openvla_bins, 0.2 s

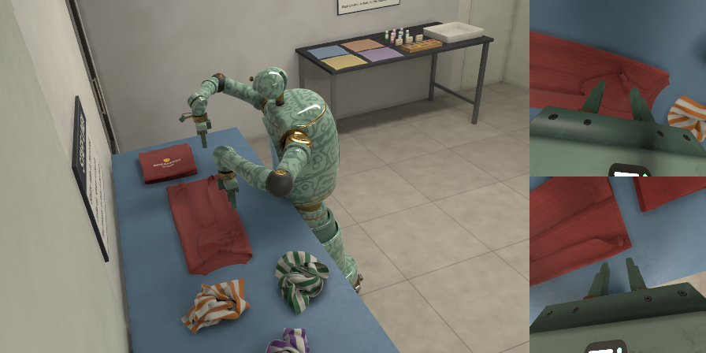R -285 -156 2196, 9 85 52, -15 -50 85, 30. L -130 102 1847, 10 85 51, 31 46 -83, 44. Base. Camera 1986, -9 -85 -51

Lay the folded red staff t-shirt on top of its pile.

128 128 128 128 128 128 70 128 128 128 128 128 128 103 132 101 127
